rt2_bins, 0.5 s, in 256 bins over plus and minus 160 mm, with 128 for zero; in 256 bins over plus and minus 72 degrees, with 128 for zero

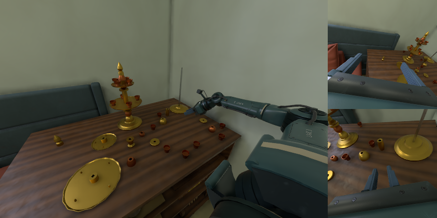R 483 -565 80, 74 24 -63, 31 -95 -1, 26. L 468 313 338, 86 -42 -29, -44 -90 0, 110. Base. Head -39 29. Camera 100 -57 441, 68 -55 -48, -63 -78 0

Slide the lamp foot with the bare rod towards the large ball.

0 190 81 136 129 124 93 194 128 128 128 128 128 128 0 128 128 128 128 128
